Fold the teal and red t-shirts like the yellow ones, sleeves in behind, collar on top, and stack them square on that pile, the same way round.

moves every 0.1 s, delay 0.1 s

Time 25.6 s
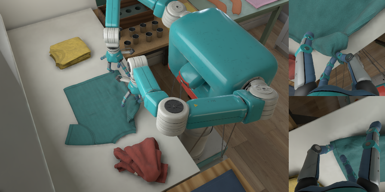C552 R466743487500600500432500427028t500479623i592500612m500521623r404500608e476655551 L496733430500600500456500590002t500506624i575500622m500491624r416500618e522667364

R500498500500514500500
R500499500500513500500
R500499500500512500500
R500499500500511500500
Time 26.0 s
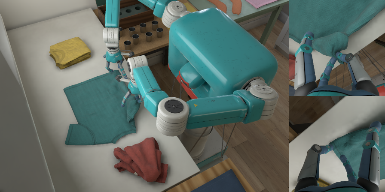C552 R466743487500600500419500442028t500479623i592500612m500521623r404500608e476655551 L496733430500600500456500590002t500506624i575500622m500491624r416500618e522667364

R500499500500511500500
R500498501500510501500
R501498501500508501500
R501499500
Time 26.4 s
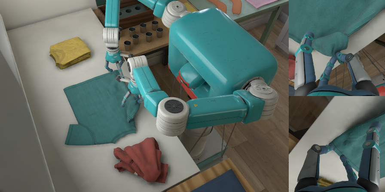C552 R466743487500600500411500455028t500479623i592500612m500521623r404500608e476655551 L496733430500600500456500590002t500506624i575500622m500491624r416500618e522667364

R500499500500501500500
hold
hold
R502501500
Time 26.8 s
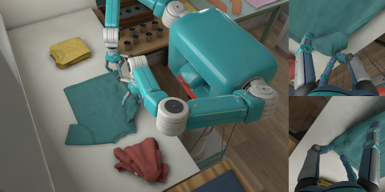C552 R466743487500600500410500456028t500479623i592500612m500521623r404500608e476655551 L496733430500600500456500590002t500506624i575500622m500491624r416500618e522667364

R502505501
R502508501
R503509501
R503509502
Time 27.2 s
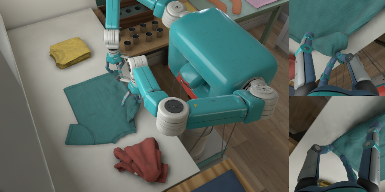C552 R466746487500600500410500456028t500479623i592500612m500521623r404500608e475657550 L496733430500600500456500590002t500506624i575500622m500491624r416500618e522667364

R503509502
R503507501
R502505501
R501503500
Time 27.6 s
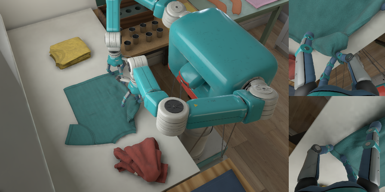C552 R467750488500600500410500456028t500479623i592500612m500521623r404500608e475659550 L496733430500600500456500590002t500506624i575500622m500491624r416500618e522667364

hold
R501500501
hold
Rt500504500m500497501
R500500500t500505500
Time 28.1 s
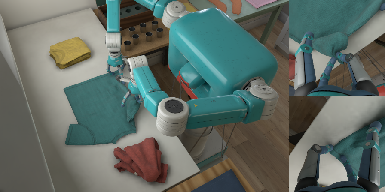C552 R467750488499600500410499456027t500480623i592500612m500520623r404500608e474659550 L496733430500600500456500590002t500506624i575500622m500491624r416500618e522667364

R499500500t500505500m500496501
R499500500t500505500m500496500
R499500499t500505500m500496500
R498500499t500505500m500496500
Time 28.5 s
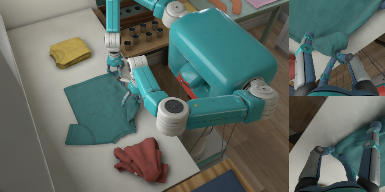C552 R466750487499600500410499456016t500486623i592500612m500515623r404500608e474659549 L496733430500600500456500590002t500506624i575500622m500491624r416500618e522667364

R498500499t500505500m500496501
R498500499t500505500m500497501
R498500500t500505500m500497501
R498500500t500505500m500496501
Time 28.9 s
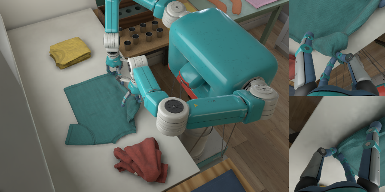C552 R465750487499600500410499456005t500491624i592500612m500509622r404500608e474659549 L496733430500600500456500590002t500506624i575500622m500491624r416500618e522667364

R499500499t500506500m500496501
Rt500506500m500496501
Rt500507499m500495501
R500501500t500508496m500493496
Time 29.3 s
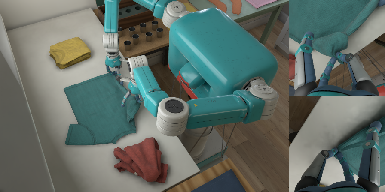C552 R464750486499600500410500456000t500494626i592500612m500507624r404500608e474659549 L496733430500600500456500590002t500506624i575500622m500491624r416500618e522667364

Rt500519489i502500498m500478486r504500503
Rt500528480i499500501m500468473r505500504
Rt500529478i497500503m500465469r505500504
Rt500529478i496500503r505500504
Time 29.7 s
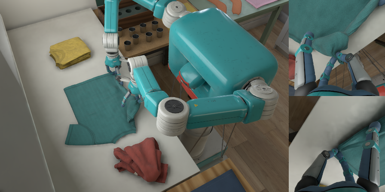C552 R464750486499600500410500456000t500495625i590500614m500506624r408500612e473659549 L496733430500600500456500590002t500506624i575500622m500491624r416500618e522667364

Ri496500503r505500504
Ri496500503r506500504
Ri496500503r506500504
R501501501500500499500i497500502r506500504
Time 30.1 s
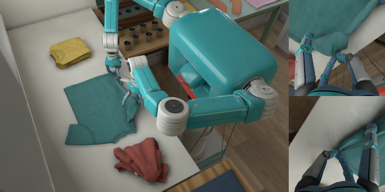C552 R464750486499600500410500456000t500496624i586500617m500506624r414500616e473659549 L496733430500600500456500590002t500506624i575500622m500491624r416500618e522667364

R500499500501500498500r506500503
R498497499501500497500r506500503
R496494499502500496500r506500503e497496492
R496491498503500495500r505500502
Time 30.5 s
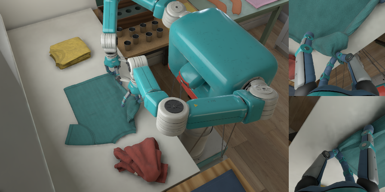C552 R463749486504600502410504456000t500496624i583500619m500506624r420500620e473658547 L496733430500600500456500590002t500506624i575500622m500491624r416500618e522667364

R496490498503500495500r504500502
R496491498502500495500
R497492498502500495500
R498493498502500496500
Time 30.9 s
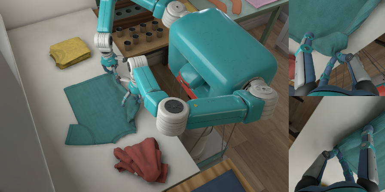C552 R462745485512599506411513456000t500497624i583500619m500506624r424500621e471657544 L496733430500600500456500590002t500506624i575500622m500491624r416500618e522667364

R499495499
hold
hold
hold
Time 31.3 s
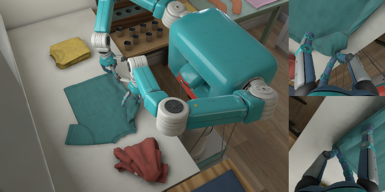C552 R461744485513599506411515456000t500497624i583500619m500506624r424500622e471657544 L496733430500600500456500590002t500506624i575500622m500491624r416500618e522667364

hold
hold
R501499501
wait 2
L504503502
L508507504
L510511505
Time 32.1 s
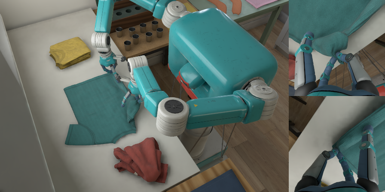C552 R461745485513599506411515456000t500497624i583500619m500506624r424500622e471657544 L497734431500600500456500590002t500506624i575500622m500491624r416500618e522668364

L510514506
L509516505
L507517504
L506517503
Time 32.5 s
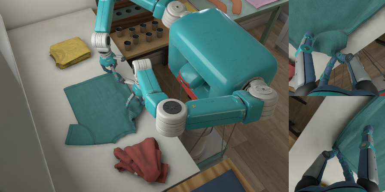C552 R461745485513599506411515456000t500497624i583500619m500506624r424500622e471657544 L501741433500600500456500590002t500506624i575500622m500491624r416500618e521672365

L505517502
L503515501
L502512501
L501506501
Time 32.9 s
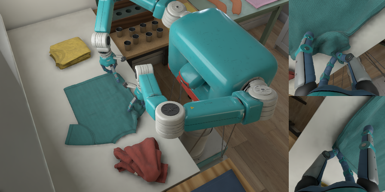C552 R461745485513599506411515456000t500497624i583500619m500506624r424500622e471657544 L502748434500600500456500590002t500506624i575500622m500491624r416500618e521676366

hold
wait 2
L501499500t500478483i502500499m500531475r498500499
L501500500t500492492i510500495m500516488r494500495
Lt500509498i515500492m500496497r489500492
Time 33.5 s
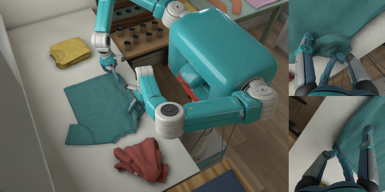C552 R461745485513599506411515456000t500497624i583500619m500506624r424500622e471657544 L502750434500600500456500590002t500506624i576500622m500491624r416500618e521677366

Lt500515500m500488500
Lt500515501i511500492m500485501r492500493
hold
Lt500503500i506500495m500495501
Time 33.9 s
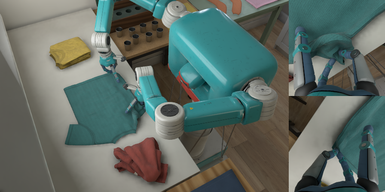C552 R461745485513599506411515456000t500497624i583500619m500506624r424500622e471657544 L502750434500600500456500590026t500520623i591500613m500482623r406500610e521677366

Li504500496
Lt500499500r499500499
Lr499500500
hold
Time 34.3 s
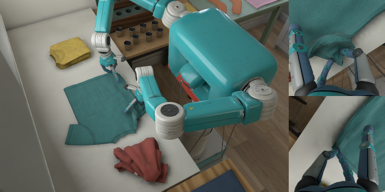C552 R461745485513599506411515456000t500497624i583500619m500506624r424500622e471657544 L502750434500600500456500590030t500521623i595500609m500479623r404500608e521677366

hold
L500494500500501500500
L500490500
L501488500500502500500
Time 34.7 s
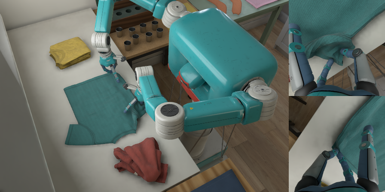C552 R461745485513599506411515456000t500497624i583500619m500506624r424500622e471657544 L502749434500600500456500590029t500521623i596500608m500479623r403500608e521676366

L501487500
L501488500500502500500
L501489501500504500500
L501492501499508500500
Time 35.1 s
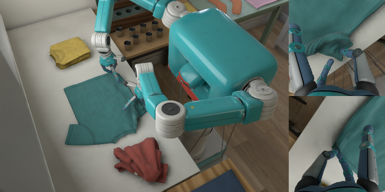C552 R461745485513599506411515456000t500497624i583500619m500506624r424500622e471657544 L502744434500600500459500591029t500521623i596500608m500479623r404500608e521673365

L500496500499512500500
L500498500500516500500
L501497500500517500500
L501497501500518500500
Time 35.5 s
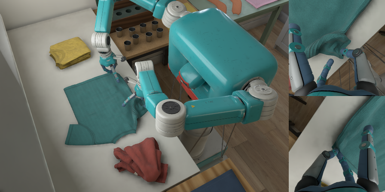C552 R461745485513599506411515456000t500497624i583500619m500506624r424500622e471657544 L502742434500600500478500598029t500521623i596500608m500479623r404500608e521672366

L500497501500518500500
L501498501500518500500
L501498501500518500500
L501498501500518501500
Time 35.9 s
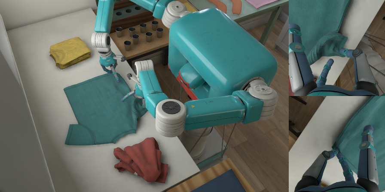C552 R461745485513599506411515456000t500497624i583500619m500506624r424500622e471657544 L502742434500600500506500600029t500521623i596500608m500479623r404500608e521672366

L500498502500518501500
L500498501500517500500
L500498501500516500500
L501498501500515500500
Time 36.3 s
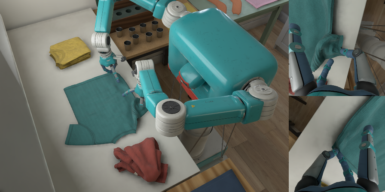C552 R461745485513599506411515456000t500497624i583500619m500506624r424500622e471657544 L502741434500600500532500595029t500521623i596500608m500479623r404500608e521672366

L501499502500514500500
L501499502500513500500
L500499501500511500500
L500498501500510500500
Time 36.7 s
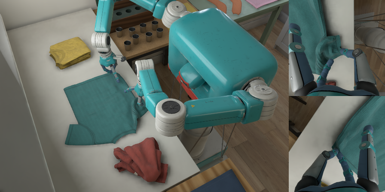C552 R461745485513599506411515456000t500497624i583500619m500506624r424500622e471657544 L502741435500600500552500586029t500521623i596500608m500479623r404500608e521672366

L501498501499509500500
hold
L501499500500501500500
hold
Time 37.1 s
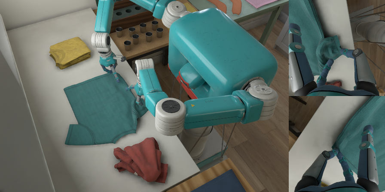C552 R461745485513599506411515456000t500497624i583500619m500506624r424500622e471657544 L502741435500600499560501580029t500521623i596500608m500479623r404500608e521672367

hold
L500500502500504500500
L500501503500509500500
L501502503500512500500
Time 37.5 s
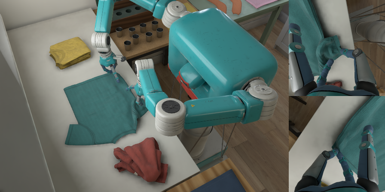C552 R461745485513599506411515456000t500497624i583500619m500506624r424500622e471657544 L502742435500600500563500577029t500521623i596500608m500479623r404500608e521673367

L501502503500515500500
L501503503500517500500
L501504503500517500500
L501505502500517500500
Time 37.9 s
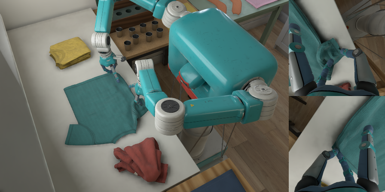C552 R461745485513599506411515456000t500497624i583500619m500506624r424500622e471657544 L502743437500600500580500560029t500521623i596500608m500479623r404500608e521674368

L500506501500517500500
L500507501499510500500
L501508501
L501508500500500500500
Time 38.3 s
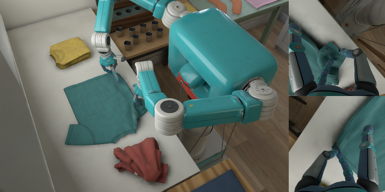C552 R461745485513599506411515456000t500497624i583500619m500506624r424500622e471657544 L502747437500600499590500544029t500521623i596500608m500479623r404500608e520676369

L501508500
L500507500
L500505500
L501502500
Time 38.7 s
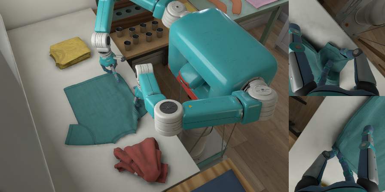C552 R461745485513599506411515456000t500497624i583500619m500506624r424500622e471657544 L502751437500600500590500544029t500521623i596500608m500479623r404500608e520678369

hold
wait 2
L500500500t500496500m500504500
L499500499t500495500
L499500499t500495500m500504500
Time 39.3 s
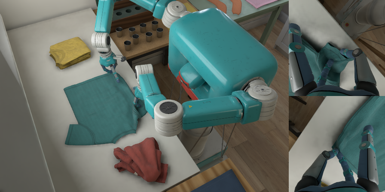C552 R461745485513599506411515456000t500497624i583500619m500506624r424500622e471657544 L502751437500600500590500544026t500520623i596500608m500481623r404500608e520678369

L499500499t500495500m500504501
L499500499t500495500m500504501
Lt500495500m500504501
L499500499t500495500m500504500
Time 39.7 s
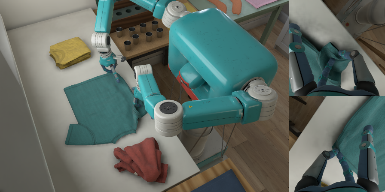C552 R461745485513599506411515456000t500497624i583500619m500506624r424500622e471657544 L501751436500600500590500545014t500513623i596500608m500486623r404500608e521678369

L499500499t500495500m500504500
L499500499t500495500m500504501
L499500499t500494500m500504501
L500500500500500500500t500494500m500504501
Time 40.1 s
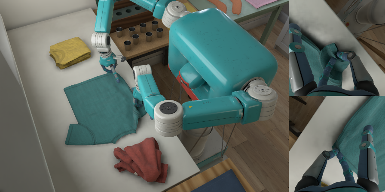C552 R461745485513599506411515456000t500497624i583500619m500506624r424500622e471657544 L500751436500600500590500544004t500508624i596500608m500491623r404500608e521678369

Lt500494499m500505500
L501501500t500496498m500503499
Lt500486492i499500501m500517490r502500501
Lt500477485i498500502m500528479r504500503
Lt500472479i496500504m500534470r505500504
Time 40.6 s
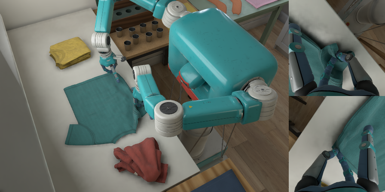C552 R461745485513599506411515456000t500497624i583500619m500506624r424500622e471657544 L500751436500600500590500544000t500506625i595500609m500492624r406500610e521678369

Li495500504r505500504
Li495500504m500534471r505500504
R500499500 L501500500i495500504r505500504
R500498500501500499500 L501495500i495500504r506500504
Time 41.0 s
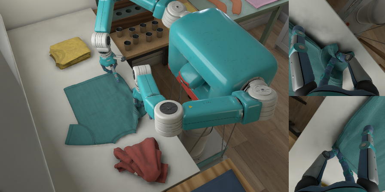C552 R461745485513599506411515456000t500497624i583500619m500506624r424500622e471657544 L500751436500600500590500544000t500506624i590500613m500492623r411500614e521678369

R499497500501500498500 L501489500i494500504r506500504
R499496499501500498500 L500485500i494500504r506500504
R499496499501500498500 L499483501i494500504r506500503
R498496499501500498500 L498482501i494500503r506500503
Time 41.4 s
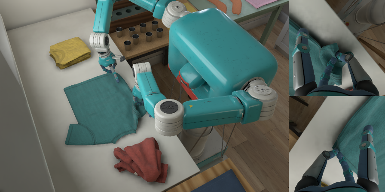C552 R461744485516598508412518456000t500497624i583500619m500506624r424500622e470657542 L500745436500600500590500544000t500506624i584500618m500493623r418500619e521675369

R498496499501500497500 L498481500i495500503
R498497499502500497500 L497481499r505500502
R498498499502500496500 L496481498501500499500i496500502
R498498499502500496500 L493480497502500497500i498500501
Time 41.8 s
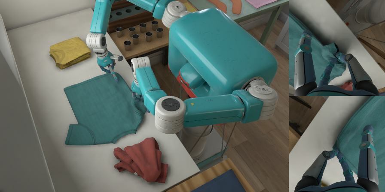C552 R460743484521597510413524457000t500497624i583500619m500506624r424500622e469657540 L498738435501600500590499544000t500506624i579500621m500493623r424500621e521671368

R498498499502500496500 L488479495502500496500
R497499498502500496500 L484480493502500496500i499500500
R496500498502500496500 L481482491502500496500
R496500498502500496500 L480486490502500496500i498500500
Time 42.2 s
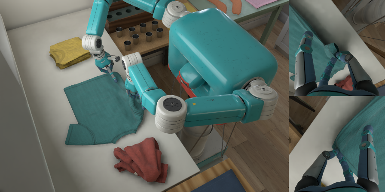C552 R458743483528595513415531458000t500497624i583500619m500506624r424500622e467658537 L491729433507600503589492544000t500506624i577500621m500493623r425500621e521669367

R496499498502500496500 L480491490502500496500
R496499498502500496500 L479497490502500496500i499500501
R496500498502500496500 L478501489502500497500
R495500498503500496500 L478505489501500497500
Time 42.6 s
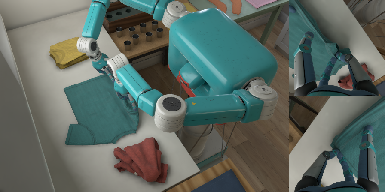C552 R456743482534593516417537459000t500497624i583500619m500506624r424500622e465660533 L481728428513599507589485544000t500506624i576500622m500493623r425500621e521670369

R495500498502500497500 L479507490501500497500
R496499497502500496500 L481508490501500498500
R496499497502500496500 L483509491501500499500
R496500498502500497500 L486511492500500501500
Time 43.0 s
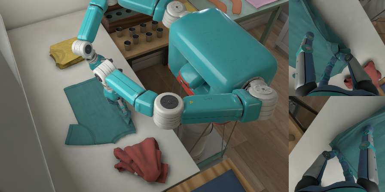C552 R454743481539590519419544460000t500497624i583500619m500506624r424500622e463662529 L472732424517598508588481543000t500506624i575500622m500493623r425500621e520674374

R496502498502500497500 L488512494499500503500
R496502498502500497500 L490512495498500504500
R496502498502500497500 L491513495498500504500
R496501498501500497500 L493513496498500503500
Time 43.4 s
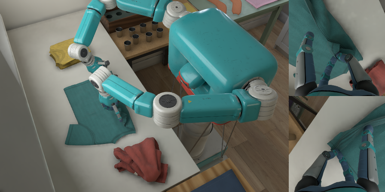C552 R452745480544587522422549461000t500498624i583500619m500506624r424500622e462664525 L467738421512599506589486544000t500506624i575500622m500493623r425500621e520677376

R496502498501500498500 L494513497498500502500
R497502499501500498500 L495512497499500502500
R498501499501500498500 L496510498499500503500
L498505499
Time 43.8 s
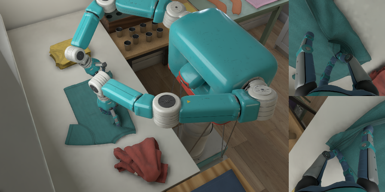C552 R450746479547585523424552462000t500498624i583500619m500506624r424500622e461667522 L464744420509600504589490544000t500506624i575500622m500493623r425500621e520680378

hold
hold
L501499501
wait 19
L505493502
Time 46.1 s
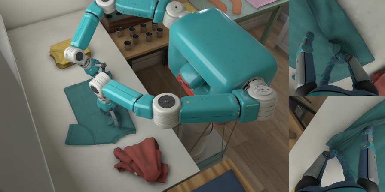C552 R450746479547585523424552462000t500498624i583500619m500506624r424500622e461667522 L464745420508600504589491544000t500506624i575500622m500493623r425500621e520680378

L510488504
L513485506
L515484507
L518484508
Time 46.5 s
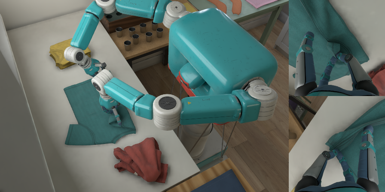C552 R450746479547585523424552462000t500498624i583500619m500506624r424500622e461667522 L469740422508600504589491544000t500506624i575500622m500493623r425500622e520676373

L520485509
L522488510
L523491511
L523493510
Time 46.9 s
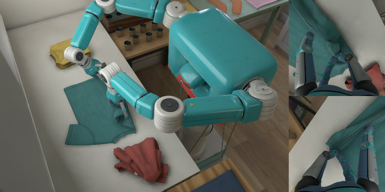C552 R450746479547585523424552462000t500498624i583500619m500506624r424500622e461667522 L477735425508600504589491544000t500506624i575500622m500493623r425500621e521673369

L523495510
L522496510
L521497509500500499500
L518498508
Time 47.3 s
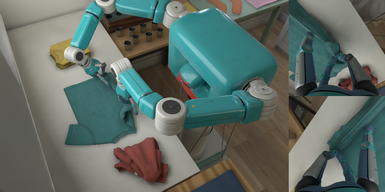C552 R450746479547585523424552462000t500497624i583500619m500506624r424500622e461667522 L487733429508600504589491544000t500506624i575500622m500493623r425500622e521671366

L515498507
L509498504
hold
hold
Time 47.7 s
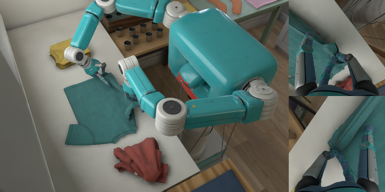C552 R450746479547585523424552462000t500497624i583500619m500506624r424500622e461667522 L492733431509600504589490544000t500506624i575500622m500493623r425500622e521671366

hold
L496499497501500499500
L491500494502500497500
L487500492502500496500
L485501492502500496500
